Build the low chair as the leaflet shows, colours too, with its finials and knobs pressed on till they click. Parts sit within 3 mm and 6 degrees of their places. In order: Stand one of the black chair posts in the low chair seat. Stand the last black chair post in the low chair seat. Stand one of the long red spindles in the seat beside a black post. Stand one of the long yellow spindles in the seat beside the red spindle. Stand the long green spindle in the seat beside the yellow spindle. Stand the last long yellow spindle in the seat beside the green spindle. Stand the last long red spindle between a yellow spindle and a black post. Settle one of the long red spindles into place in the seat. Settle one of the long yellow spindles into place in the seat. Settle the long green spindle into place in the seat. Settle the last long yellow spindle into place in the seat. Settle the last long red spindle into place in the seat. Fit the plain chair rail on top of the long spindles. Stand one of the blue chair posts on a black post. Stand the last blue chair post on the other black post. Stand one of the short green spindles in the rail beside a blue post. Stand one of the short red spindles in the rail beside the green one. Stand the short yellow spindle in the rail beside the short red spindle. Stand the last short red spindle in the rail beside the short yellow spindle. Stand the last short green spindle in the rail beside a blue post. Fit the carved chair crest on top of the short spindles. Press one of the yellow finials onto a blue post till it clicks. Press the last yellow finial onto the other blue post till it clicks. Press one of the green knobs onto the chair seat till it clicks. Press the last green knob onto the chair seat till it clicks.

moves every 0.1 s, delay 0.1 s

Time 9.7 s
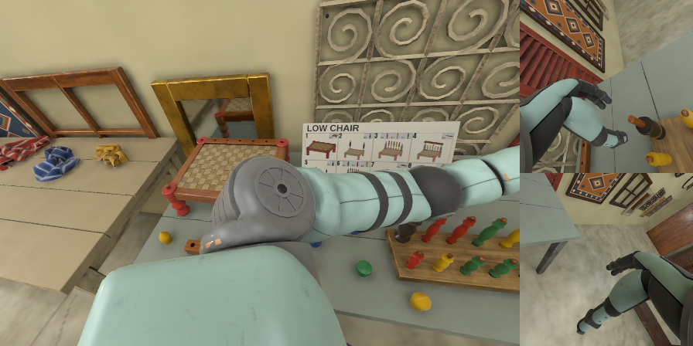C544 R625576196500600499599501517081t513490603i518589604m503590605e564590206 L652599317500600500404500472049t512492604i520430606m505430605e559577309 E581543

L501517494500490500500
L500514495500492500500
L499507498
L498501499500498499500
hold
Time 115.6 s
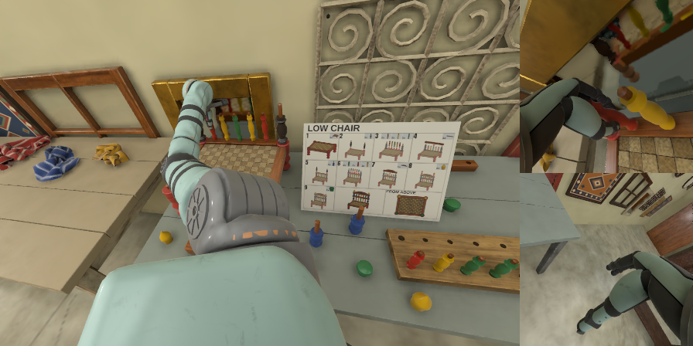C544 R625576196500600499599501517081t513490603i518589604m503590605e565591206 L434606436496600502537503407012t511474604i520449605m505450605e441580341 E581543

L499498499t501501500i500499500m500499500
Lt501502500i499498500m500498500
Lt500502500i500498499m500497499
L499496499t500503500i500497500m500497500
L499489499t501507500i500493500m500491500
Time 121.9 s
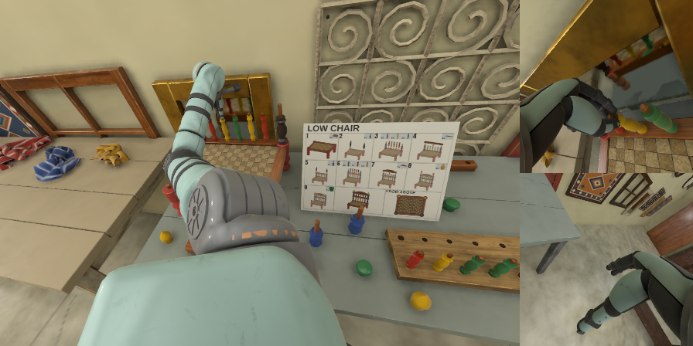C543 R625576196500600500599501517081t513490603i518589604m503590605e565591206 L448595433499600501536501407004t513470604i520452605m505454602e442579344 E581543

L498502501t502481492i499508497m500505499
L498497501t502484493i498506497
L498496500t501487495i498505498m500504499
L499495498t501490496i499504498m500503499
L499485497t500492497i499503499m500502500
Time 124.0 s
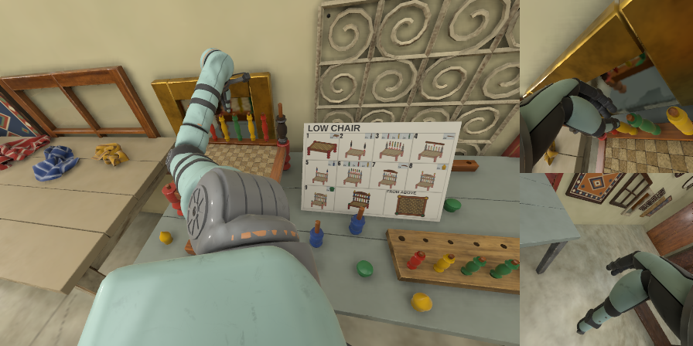C544 R625576196500600499599501517081t513490603i518589604m503590605e566591205 L458588429499600500537500407007t512471604i520451605m506451605e444577345 E581543

L504512498
L499511498
L499507498
L500506498
L500508498
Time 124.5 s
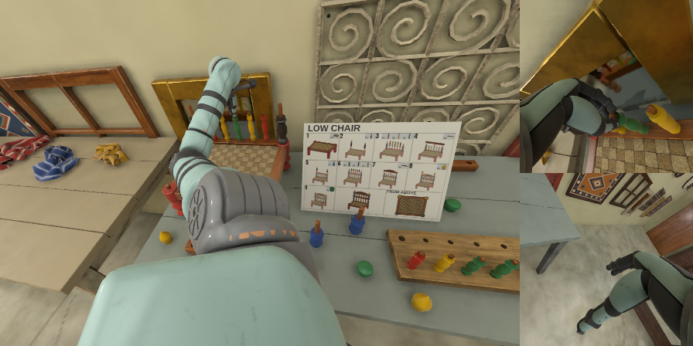C544 R625575196500600499599500517081t513490603i518589604m503590605e566591205 L461593429500600500537500407007t512471605i520450605m506452604e445580344 E581543

L499511499
L499511500t500499500m500497503
L499510500m500496504
L498508501t501497499m500495504
L498503501m500493505
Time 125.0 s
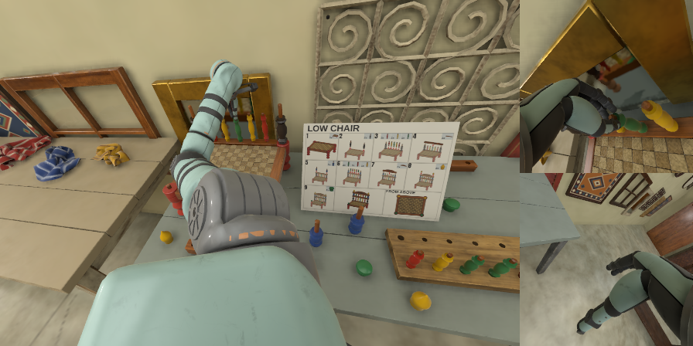C543 R625576196500600500599501517081t513490603i518589604m503590605e565591207 L461594429499600501537501407008t512473605i520450605m505454602e445581345 E581543

L499498501
L499497500m500493505
L499496499t500496499i499501500m500498501
L499487498t501492498i499503499m500502499
L501478498t500501500i500501500m501500499
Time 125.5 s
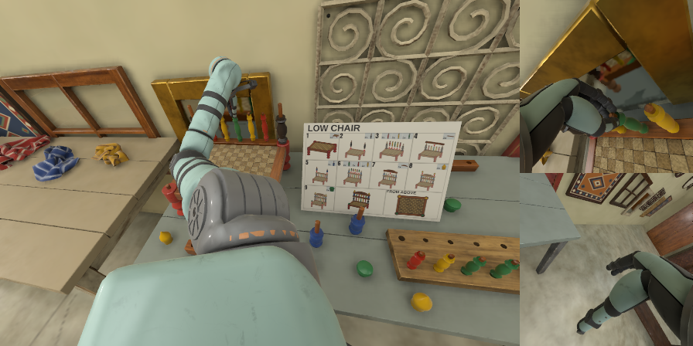C544 R625575196500600499599501517081t513490603i518589604m503590605e566591205 L461593429500600500537500407006t513469604i520450605m505450606e445580344 E581543

L513482496t500503501
L525492493
L530498492
L529499493
L518505496
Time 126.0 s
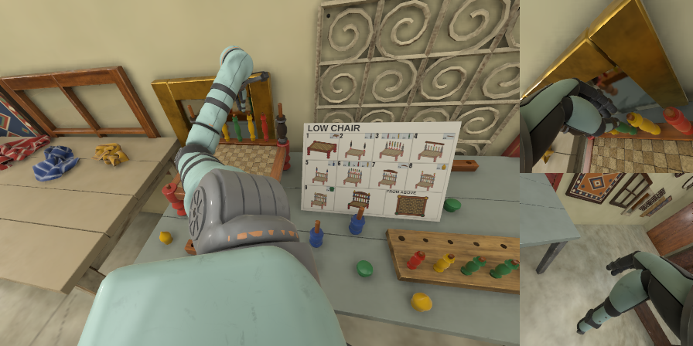C544 R625576196500600499599501517081t513490603i518589604m503590605e566591205 L472588426499600500537500407007t513470604i520451605m506450605e448579347 E581543

L505511498
L498509498
L496506498
L498508498
L499511498
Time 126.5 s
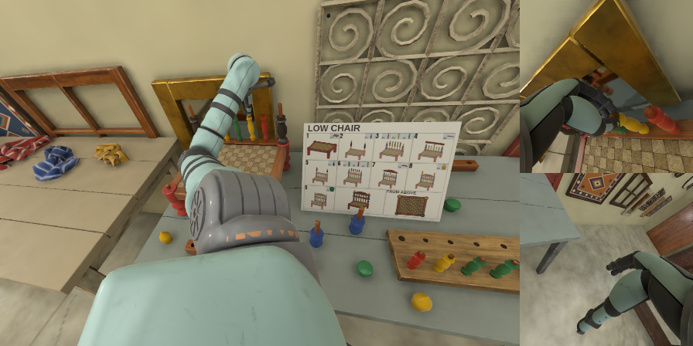C544 R625575196500600499599500517081t513490603i518589604m503590605e566591205 L475592426500600500537500407007t513471604i520451605m506451604e449581346 E581543

L499513499t500499500m500498502
L499513501
L499512502m500496504
L498509501t500497499
L498503501t500496499m500494505
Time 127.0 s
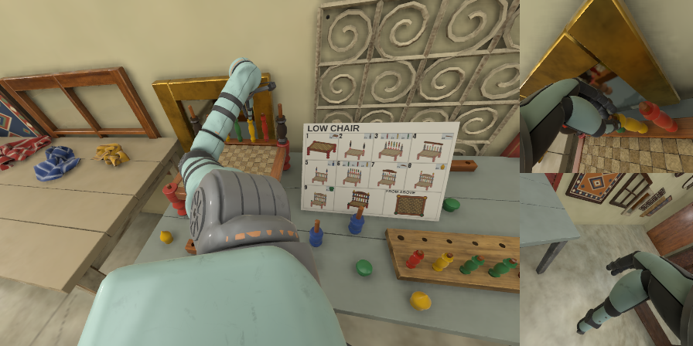C543 R625576196500600500599501517081t513490603i518589604m503590605e565591207 L475595426500600501537501407008t513473605i520451605m505454602e449583347 E581543

L499498501m500494505
L499498500t500496499m500494505
L499497499t500496499m500494504
L499487498
L499478498t500499500
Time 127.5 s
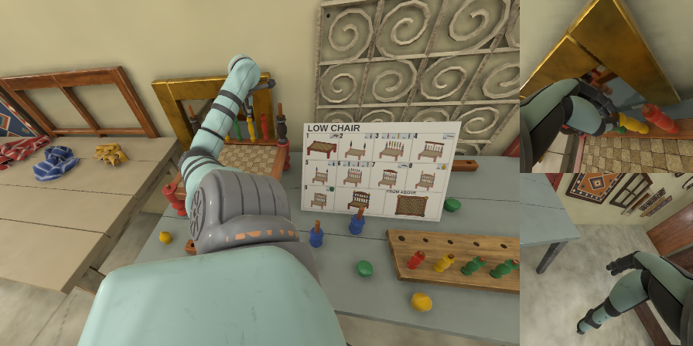C544 R625575196500600499599501517081t513490603i518589604m503590605e565591205 L475593426500600500537500407007t513469604i520451605m505449607e449582346 E581543

L499483499t500502500m500501498
L499493499t500502501m500504497
hold
hold
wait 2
L512497496
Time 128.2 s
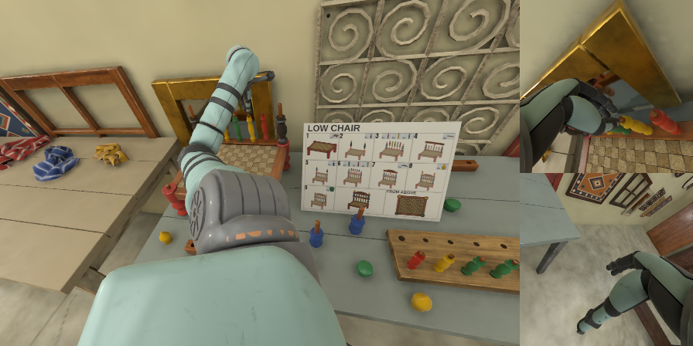C544 R625575196500600499599501517081t513490603i518589604m503590605e566591205 L475588425500600500537500407007t513470605i520451605m505450605e449579347 E581543

L525497493
L530497493
L528498493
L516504495
L504511497
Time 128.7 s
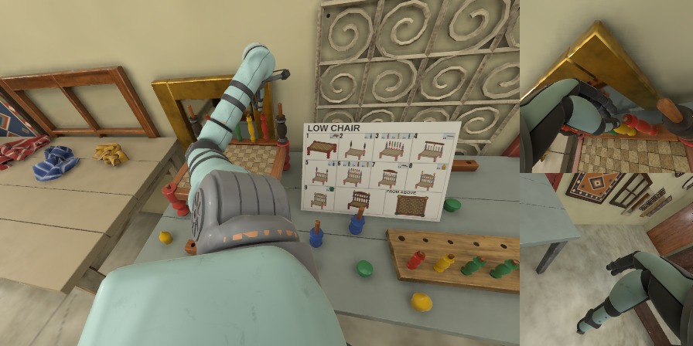C544 R625576196500600499599501517081t513490603i518589604m503590605e565591205 L487587423499600500537500407007t513470605i520451605m505451605e454579350 E581543

L500510498
L500506498
L500507498
L500510498
L499512499
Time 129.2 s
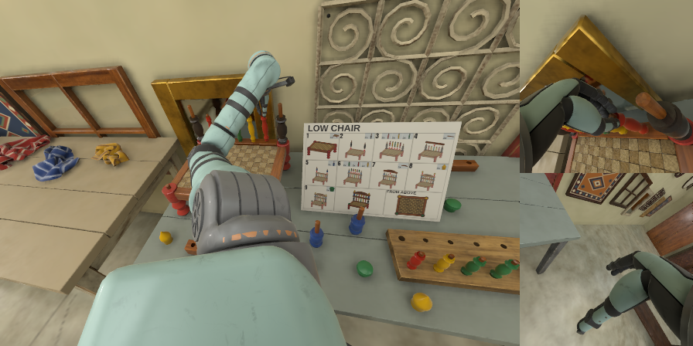C544 R625575196500600499599500517081t513490603i518589604m503590605e566591205 L489592423500600500537500407006t513471605i520451605m505452604e454581349 E581543

L499513500
Lt500498499m501496503
L499507501m501495504
L499501501t500497499m501494505
L499496501m501493505
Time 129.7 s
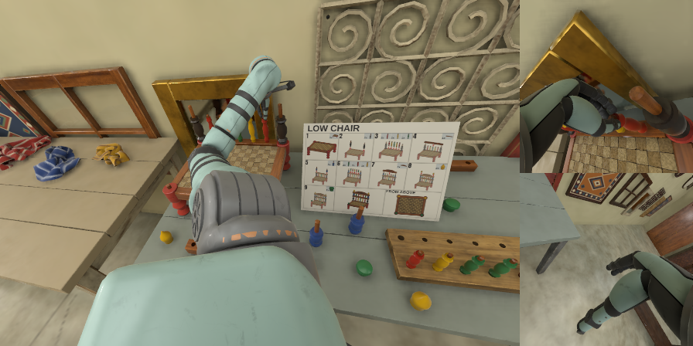C543 R625576196500600500599501517081t513490603i518589604m503590605e565591206 L489594423500600501537501407007t513473605i520451605m505454602e454582349 E581543

L499496500t499497499m501493504
L499495499
L499486498t500501500
L499477498m500499500
L499482498m499503498
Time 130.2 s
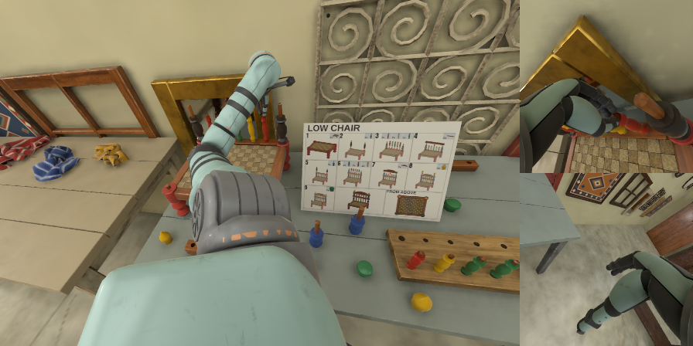C544 R625575196500600499599501517081t513490603i518589604m503590605e565591205 L489591422500600500537500407008t512470604i520451605m506447607e454581349 E581543

hold
hold
L499498499
L497497499t500504500i500496500m500497500
L486492499498501502500t500509500i500490500m500491500
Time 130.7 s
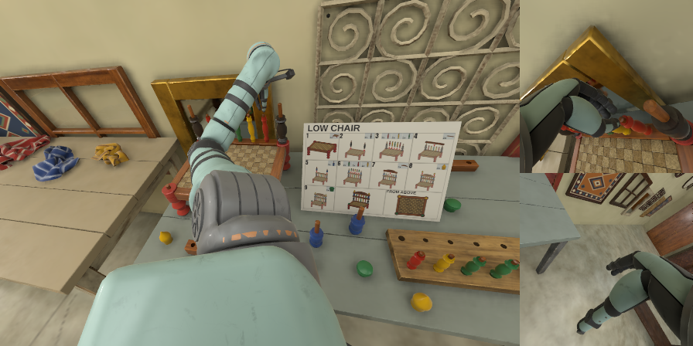C544 R625575196500600499599501517081t513490603i518589604m503590605e565591205 L488587422500600500537500407008t513471604i520451605m505450605e455579350 E581543

L473487498496503504500t500514500i500485500m500486500
L464483499493504507500t500517500i500483500m500483500
L459481499491505509500t500514500i500487500m500487500
L458480499490506511500i500492500
L458481499490506512500
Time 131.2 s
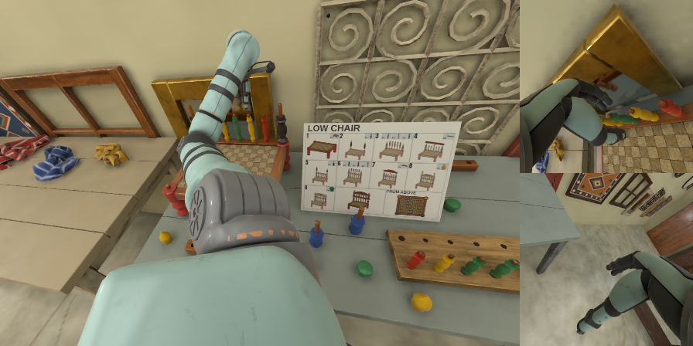C544 R625575196500600499599500517081t513490603i518589604m503590605e566591205 L471580422488599488530492405045t513489604i520432605m505431605e451573350 E581543

L459481499490506511500
L459481499490506511500
L459481499490506512500
L459481499490506512500
L460482499491505510500
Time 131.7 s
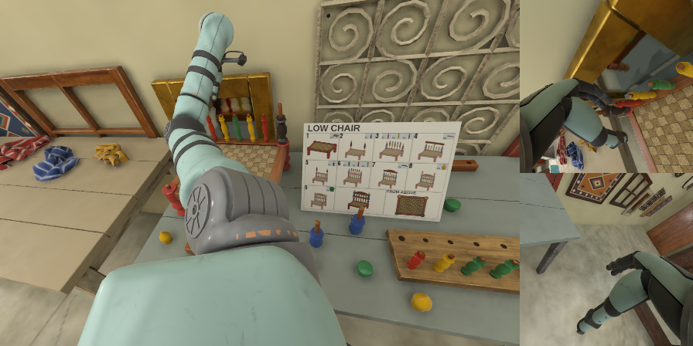C544 R625576196500600499599501517081t513490603i518589604m503590605e566591205 L448570421466590472522478405050t513492604i520430605m505430605e447562351 E581543

L464484499493504508500
L472487499496503506500
L479490498497502504500
L488493498499501503500
hold
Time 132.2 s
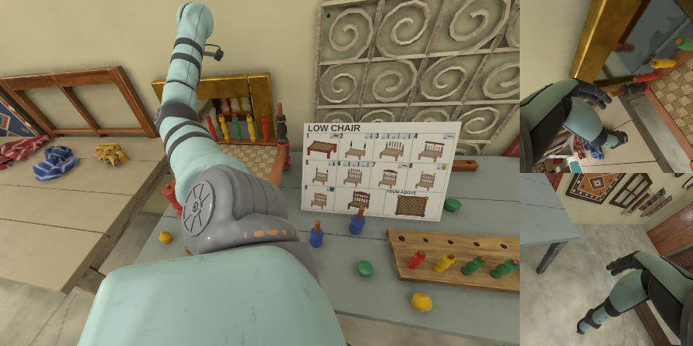C544 R625575196500600499599501517081t513490603i518589604m503590605e566591205 L432563421455582465519470406050t513492604i520430605m505430605e446554351 E581543

hold
hold
hold
hold
B503499499
B510498498
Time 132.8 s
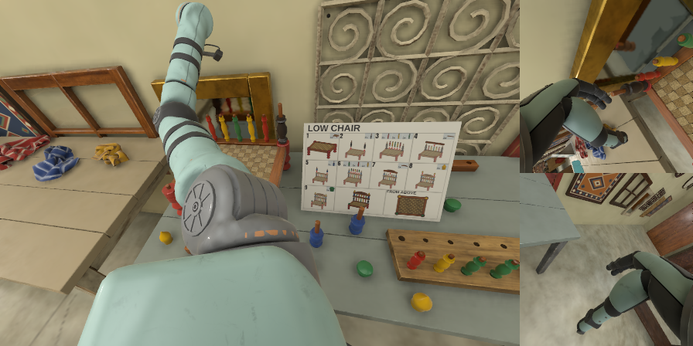C544 R625575196500600499599500517081t513490603i518589604m503590605e566591205 L432563421454582465519471406050t513492604i520430605m505430605e446553351 E581543

B517496497
B523494496
B529493495
B535492494
B541490493
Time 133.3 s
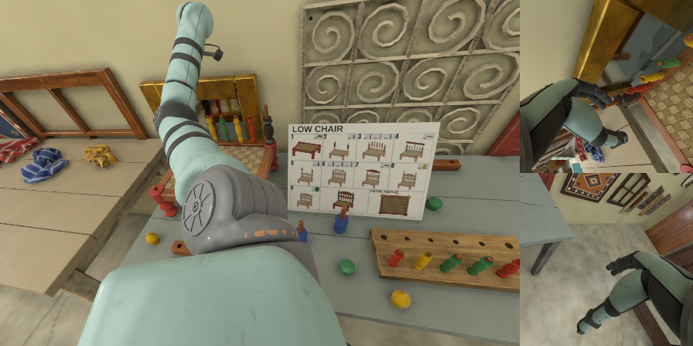C544 R626575195500600499599500517081t513490603i518589604m503590605e564591205 L432563421454582465519471406050t513492604i520430605m505430605e444554351 E581543

B547489492
B551488491
B556486491
B560485490
B562485489
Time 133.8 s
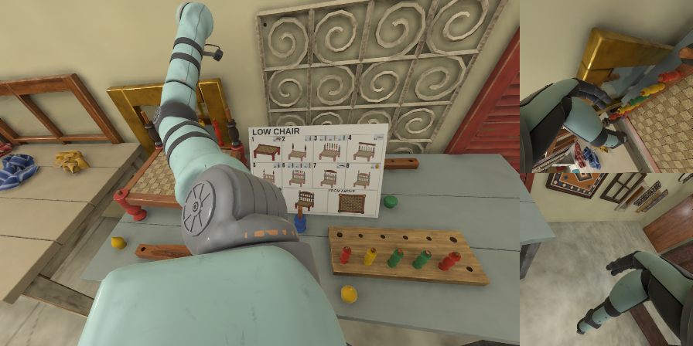C544 R626575195500600499599500517081t513490603i518589604m503590605e563591205 L432563421454582465519471406050t513492604i520430605m505430605e442554351 E581543

B564484489
B567483489
B569483488
B569483488
B569483488
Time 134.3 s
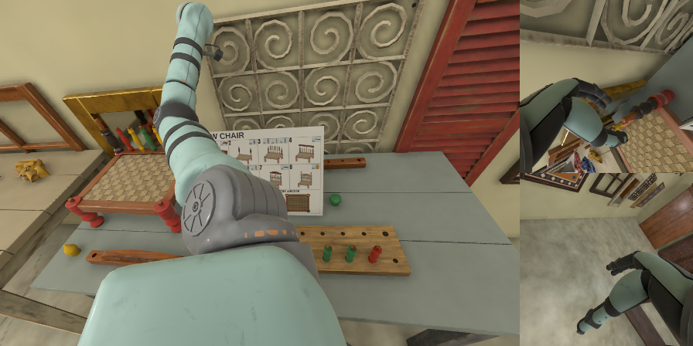C544 R626575195500600499599500517081t513490603i518589604m503590605e562591205 L432563421454582465519471406050t513492604i520430605m505430605e441554351 E581543

B568483488
B566484489
B564484489
B562485489
B559486490
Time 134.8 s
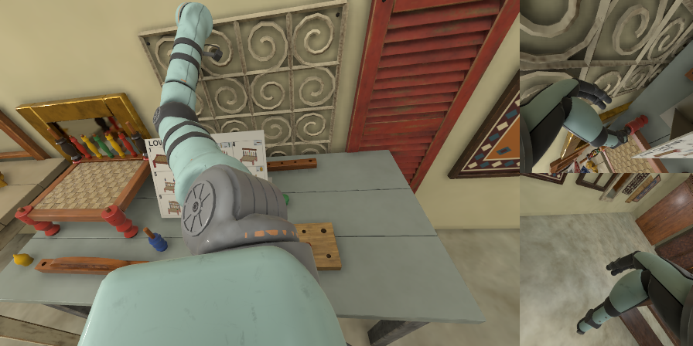C544 R625575195500600499599501517081t513490603i518589604m503590605e562591206 L432563421454582465519471406050t513492604i520430605m505430605e441553351 E581543

B555487491
L498499499 B550488491
B546489492
B541490493
B534491494
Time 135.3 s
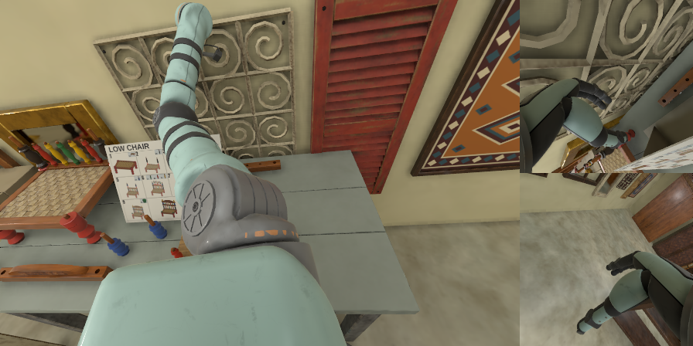C544 R625576196500600499599501517081t513490603i518589604m503590605e562591206 L431563421454581465519471406050t513492604i520430605m505430605e442553351 E581543

B528493495
B522495496
B516496497
B509498499
hold
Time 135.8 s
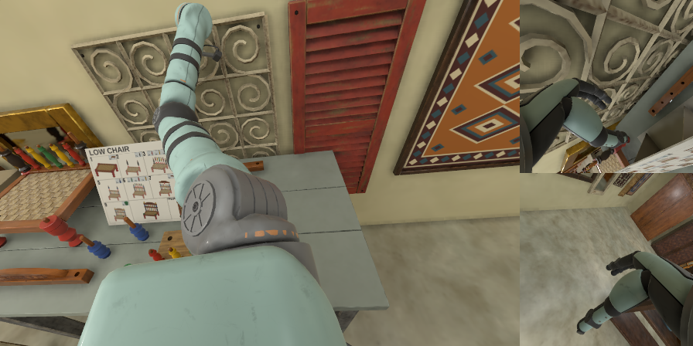C544 R625576196499600499599501517081t513490603i518589604m503590605e564591206 L431563421454581465519471406050t513492604i520430605m505430605e444553351 E581543

hold
L498515499
L500531498
L501542498
L500549499
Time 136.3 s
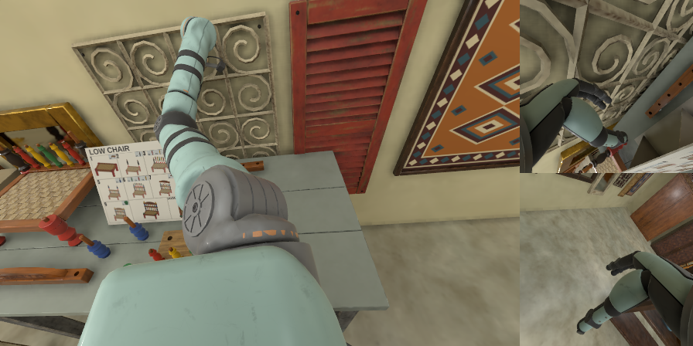C544 R625575196500600499599501517081t513490603i518589604m503590605e566591205 L432573421454581465519471406050t513492604i520430605m505430605e445558350 E581543

L498552499
L498552499
L498552498
L498551498500500499500
L499551499
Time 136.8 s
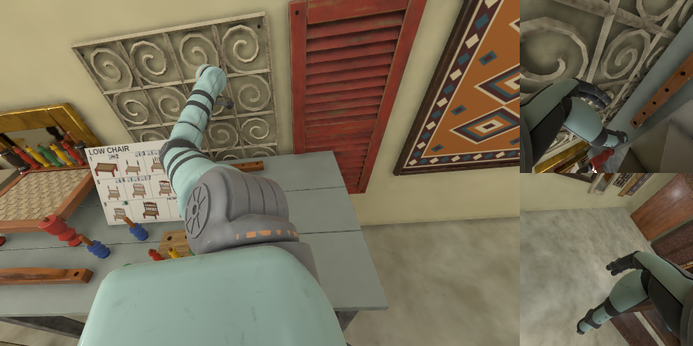C544 R625575196500600499599500517081t513490603i518589604m503590605e566591205 L431602421453581465520471406050t513492604i520430605m505430605e442573345 E581543

L499551499
L499551499
L499551499
L499547499
L499541498
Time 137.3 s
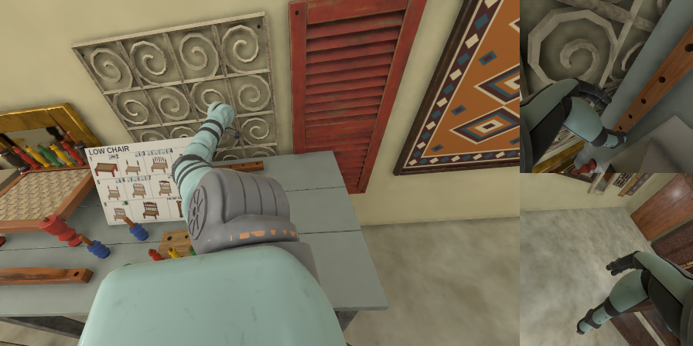C544 R625576196500600499599501517081t513490603i518589604m503590605e566591205 L431632421454581464520470407050t513492604i520430605m505430605e445583342 E581543

L499532498
L499523499
L499512499
hold
hold
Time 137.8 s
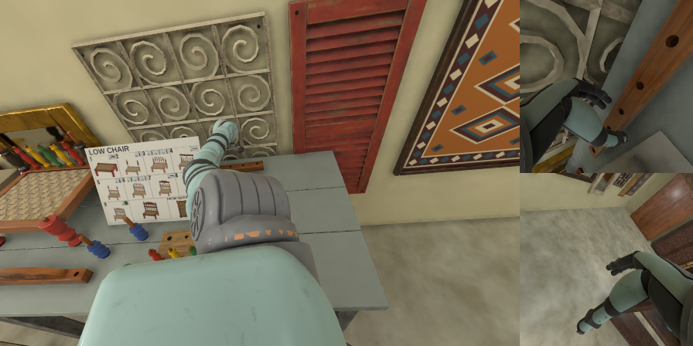C544 R625576196500600499599501517081t513490603i518589604m503590605e566591205 L431646421454581465519470406050t513492604i520430605m505430605e450588343 E581543

hold
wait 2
L500498500
L501498500
hold
hold
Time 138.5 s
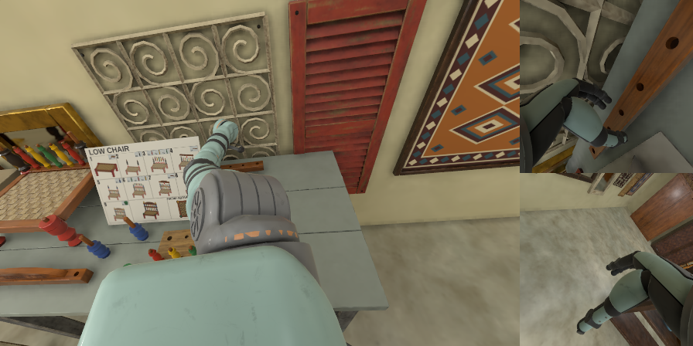C544 R625576196500600499599501517081t513490603i518589604m503590605e566591205 L431646421454582465519471406050t513492604i520430605m505430605e450588343 E581543

hold
L500508498500499500500
L500516498
L500515499
L500511499
L500505499500500500500
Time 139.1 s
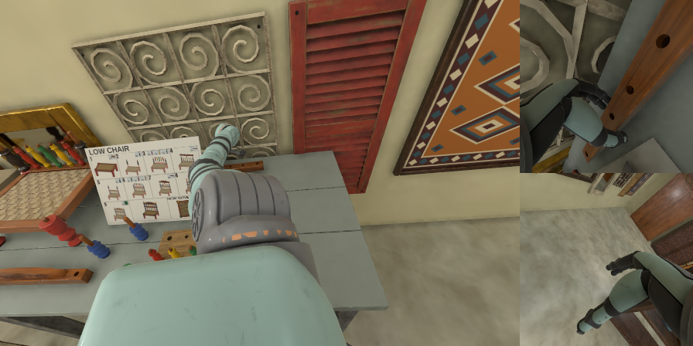C544 R625576196500600499599501517081t513490603i518589604m503590605e566591205 L431651421454581464520470407050t513492604i520430605m505430605e453589344 E581543

hold
hold
hold
Lt500494500i500505500m500505500
hold
Lt500494500i500505500m500505500
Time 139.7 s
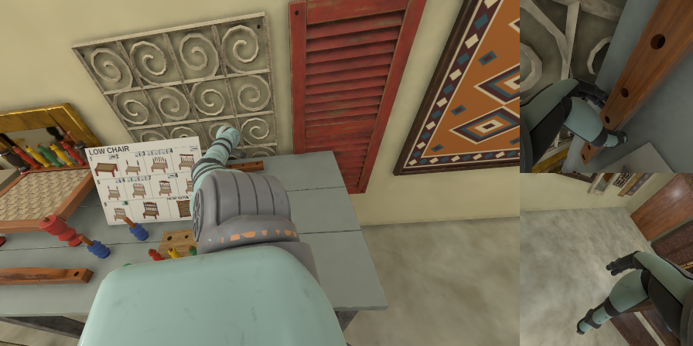C544 R625576196500600499599501517081t513490603i518589604m503590605e566591205 L431653422454581464520471407048t513491604i520431605m505430605e454589345 E581543

Lt500496500i500505500m500505500
Lt500496500i500505500m500505500
Lt500496500i500505500m500505500
Lt500501500i501500500m500501500
Lt500494500i500502500m500503499
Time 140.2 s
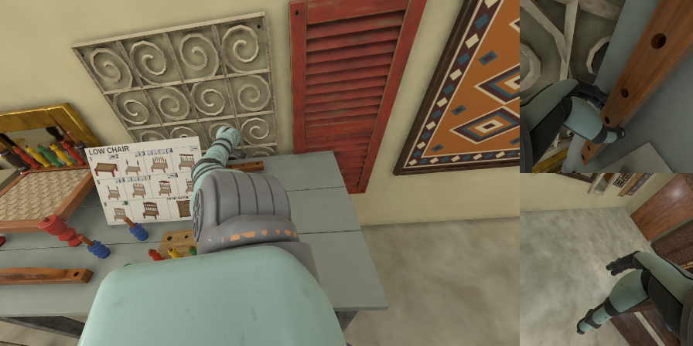C544 R625575196500600499599501517081t513490603i518589604m503590605e566591205 L431653421454581464520470407035t513485604i520438605m505438606e454589345 E581543

Lt501487498i499505499m500506498
Lt501481496i499508498m500508497
L500493499t501483496
L501482498501500500500t501483496i499510498m500510497
L505469497502501500500
L511460495504503499500
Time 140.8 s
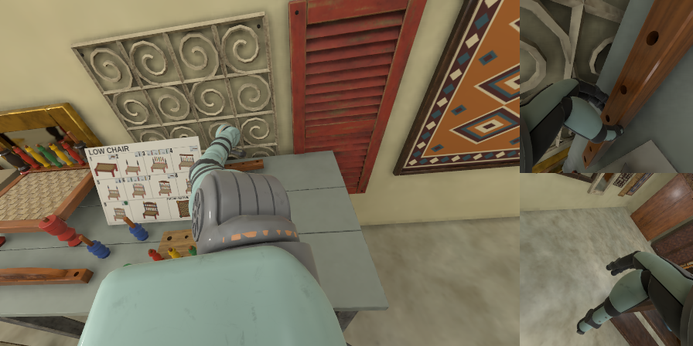C544 R625575195500600499599501517081t513490603i518589604m503590605e566591205 L432650421454581465520471407030t513481604i520439605m506439605e452589343 E581543

L517453492505504499500
L522449491505504499500
L524449491506505499500
L524450491507505500500e489494495
L524450491507505500500
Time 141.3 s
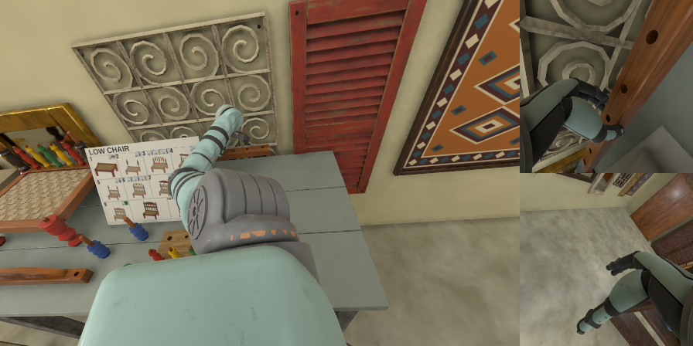C544 R625576196500600499599501517081t513490603i518589604m503590605e566591205 L442626418453585477512480403030t513482604i520439605m506439605e441588336 E581543

L524449491507505499500
L524449491506505499500
L524449491506505499500
L523452491506505499500
L521456492505504499500
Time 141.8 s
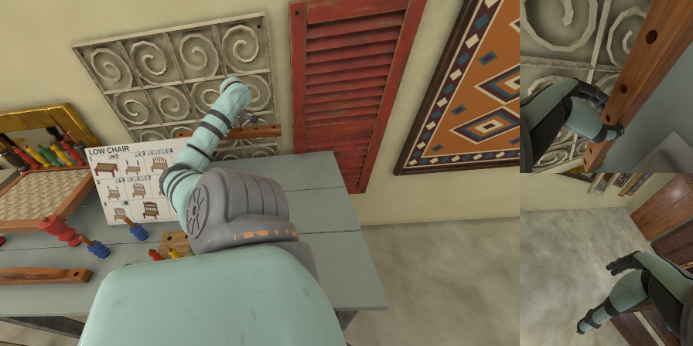C544 R625576196500600499599501517081t513490603i518589604m503590605e566591205 L455600414452587493502493400030t513482604i520440605m506439605e439585336 E581543

L518462493504503499500
L514469494
L509479496501501500500
hold
hold
